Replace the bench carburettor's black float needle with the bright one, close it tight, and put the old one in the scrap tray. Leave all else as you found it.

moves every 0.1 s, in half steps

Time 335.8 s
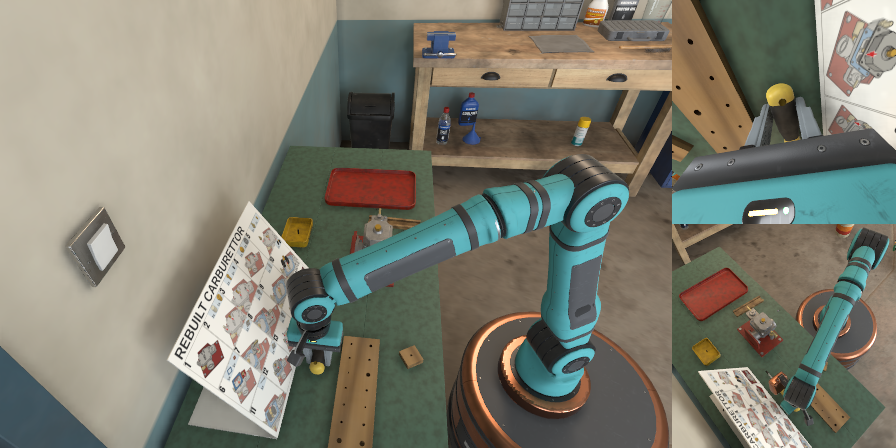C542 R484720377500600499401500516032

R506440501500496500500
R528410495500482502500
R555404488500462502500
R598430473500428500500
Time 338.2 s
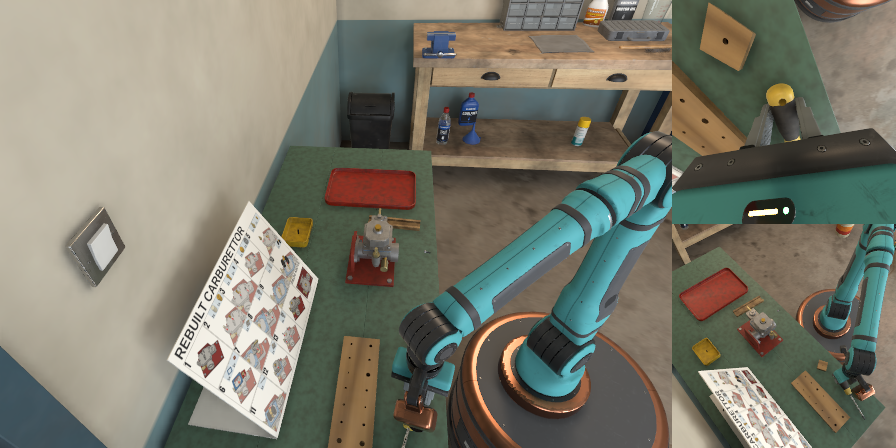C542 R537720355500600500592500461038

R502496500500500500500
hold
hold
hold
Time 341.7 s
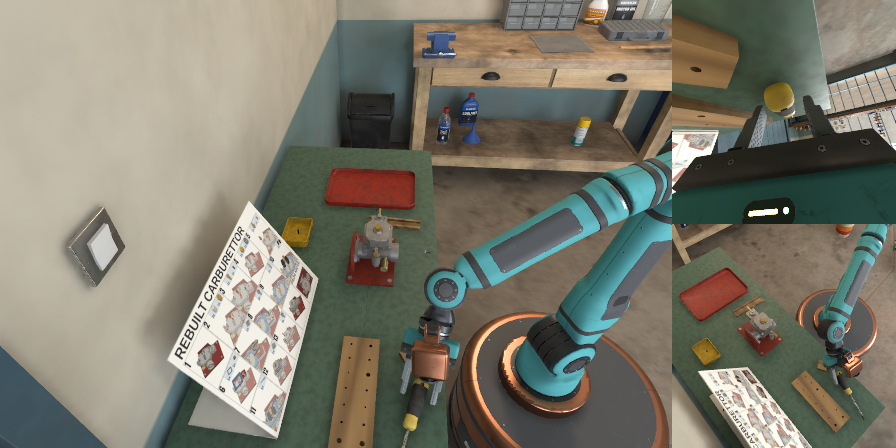C542 R536718353473571435592500461052

R502512500500500500460
R502500500500500500460
R502498500500500500460
hold
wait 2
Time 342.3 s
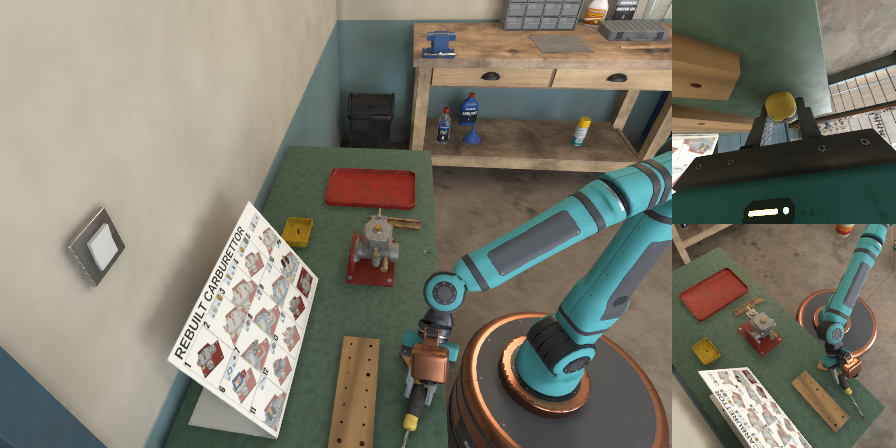C542 R536719353473571435592500461032

R502468502
R507438505500502500500
R523406530506510497500
R547398559512522495500
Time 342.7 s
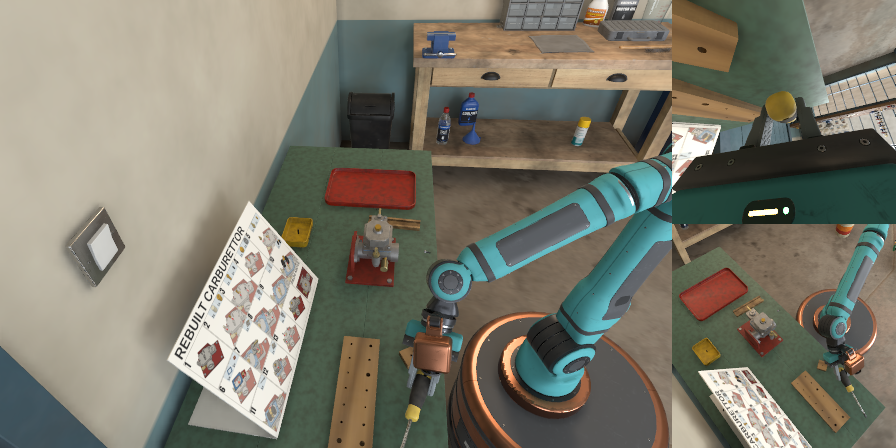C542 R537711354472571436592500460032

R570410593519536490500
R584432612523546488500
R587452617524552483500
R583460616524552481500
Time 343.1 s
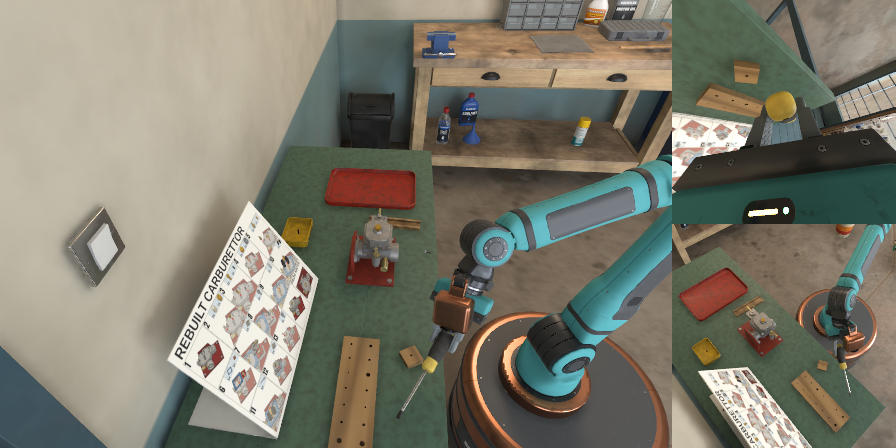C542 R551697374463582455577499436032

R578462612524552477500
R572462607522552476500
R563462604521554474500
R553462601519552472500
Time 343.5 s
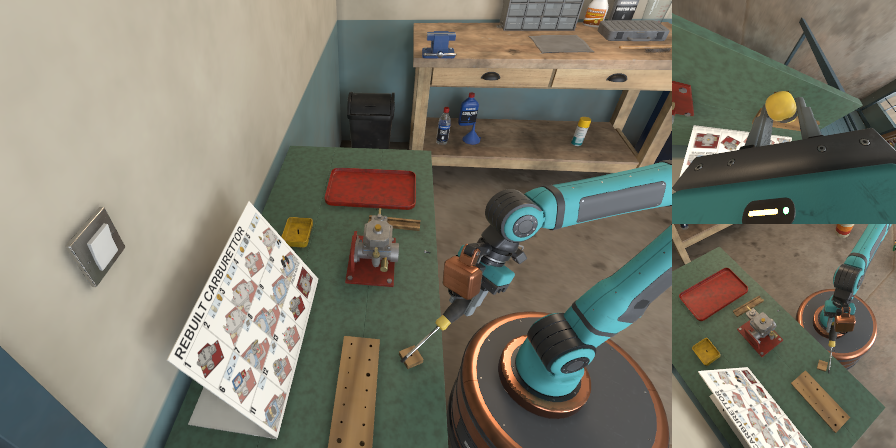C542 R564691393466591478553499415032

R545464600517552470500
R537464601513552470500
R529468602511552471500
R521468602509552469500
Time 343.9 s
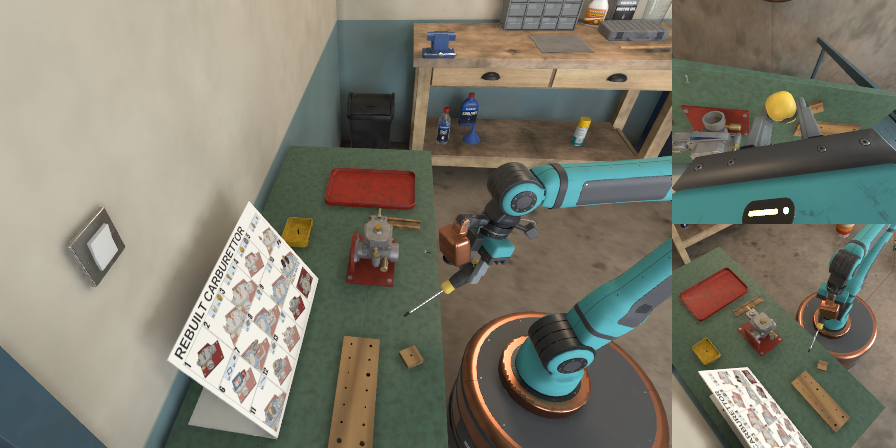C542 R570685411478597493524499403032

R513470605507552467500
R505474606505552467500
R494492599503546472500
R485516586501538476500
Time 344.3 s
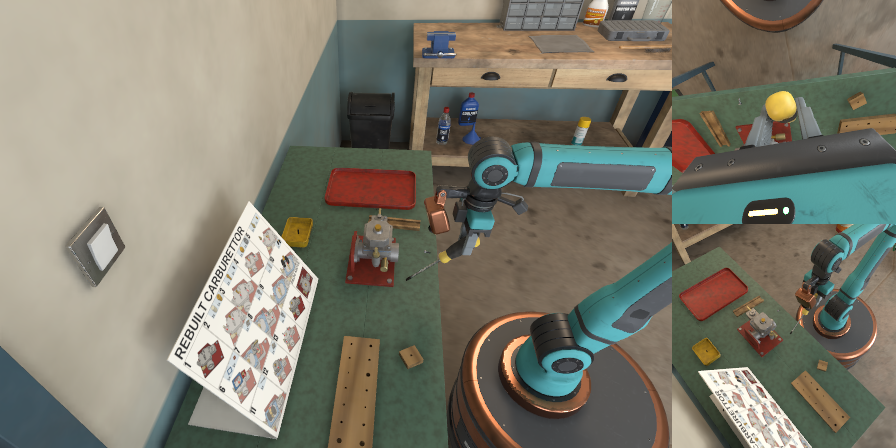C542 R571681428494600499494499400032

R478538557500524484500
R479546528
R487536507
hold
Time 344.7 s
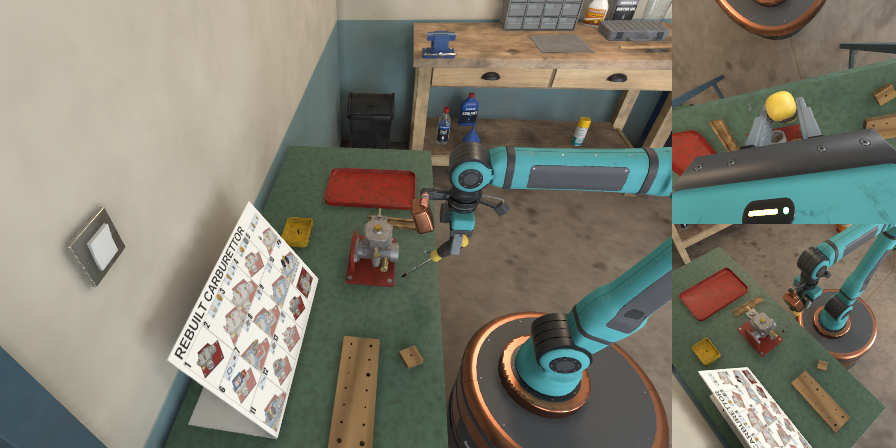C542 R567688434500600500486500401032

hold
hold
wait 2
R498512500500500500508
R492522501
